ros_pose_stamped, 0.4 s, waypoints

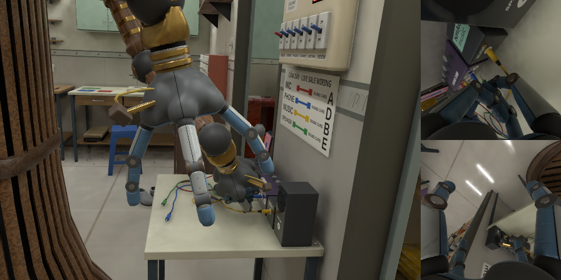R 398 -459 1048, 25 0 -97, 1 100 0, 195, tips 0 -110 179, 109 0 179, 0 109 179, -109 0 179. L 577 -85 820, 44 41 -80, 2 -90 -44, 2, tips 0 -3 164, -26 0 110, 0 -25 167, 15 0 140. Base. Camera 356 -945 1248, 11 96 -26, 99 -10 4
right_pose: {position: {x: 0.3983, y: -0.4592, z: 1.0479}, orientation: {x: 0.003, y: 0.992, z: 0.001, w: 0.127}}
right_gripper: {position: 0.1954}
right_thumb: {thumb_x: 0.0000, thumb_y: -0.1096, thumb_z: 0.1789}
right_index: {index_x: 0.1094, index_y: 0.0000, index_z: 0.1790}
right_middle: {middle_x: 0.0000, middle_y: 0.1094, middle_z: 0.1790}
right_ring: {ring_x: -0.1094, ring_y: 0.0000, ring_z: 0.1790}
left_pose: {position: {x: 0.5767, y: -0.0850, z: 0.8203}, orientation: {x: -0.947, y: 0.042, z: -0.224, w: 0.224}}
left_gripper: {position: 0.0020}
left_thumb: {thumb_x: 0.0000, thumb_y: -0.0029, thumb_z: 0.1638}
left_index: {index_x: -0.0263, index_y: -0.0001, index_z: 0.1098}
left_middle: {middle_x: 0.0001, middle_y: -0.0245, middle_z: 0.1668}
left_ring: {ring_x: 0.0147, ring_y: 0.0000, ring_z: 0.1396}
base: {forward: 0.0000, left: 0.0000, turn_left: 0.000}

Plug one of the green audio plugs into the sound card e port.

right_pose: {position: {x: 0.3980, y: -0.4585, z: 1.0482}, orientation: {x: 0.003, y: 0.992, z: 0.001, w: 0.128}}
left_pose: {position: {x: 0.5830, y: -0.0845, z: 0.8175}, orientation: {x: -0.949, y: 0.040, z: -0.219, w: 0.223}}
left_gripper: {position: 0.0000}
left_thumb: {thumb_x: 0.0000, thumb_y: -0.0157, thumb_z: 0.1499}
left_index: {index_x: -0.0254, index_y: -0.0001, index_z: 0.1130}
left_middle: {middle_x: -0.0005, middle_y: -0.0042, middle_z: 0.1533}
left_ring: {ring_x: 0.0214, ring_y: 0.0000, ring_z: 0.1277}
base: {forward: -0.0001, left: 0.0000, turn_left: 0.000}
